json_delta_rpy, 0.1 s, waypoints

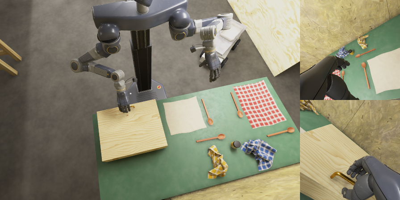R 386 -208 1001, 18 -1 -98, 98 -2 18, 35, tips 15 22 125, 21 72 126, 4 71 126, -12 73 122, -28 76 110. L 373 305 1222, 0 0 -100, -97 -24 0, 96, tips 15 12 123, 21 -106 124, 4 -106 125, -13 -107 122, -28 -104 102. Base. Camera 805 -150 2060, -38 9 -92, 24 97 0

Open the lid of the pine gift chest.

{"right": {"position": {"x": 0.0, "y": -0.1, "z": 0.1}, "rotation": {"roll": 0.2, "pitch": 0.6, "yaw": 0.0}, "grip": 0.22, "thumb": {"thumb_x": 0.0, "thumb_y": 6.3, "thumb_z": 0.0}, "index": {"index_x": 0.0, "index_y": -8.2, "index_z": 0.0}, "middle": {"middle_x": 0.0, "middle_y": -8.2, "middle_z": 0.0}, "ring": {"ring_x": 0.0, "ring_y": -6.8, "ring_z": 0.0}, "little": {"little_x": 0.0, "little_y": -4.7, "little_z": 0.0}}, "left": {"position": {"x": 0.8, "y": 0.2, "z": -0.8}}, "base": {"forward": 0.0, "left": -0.3, "turn_left": 0.0}}
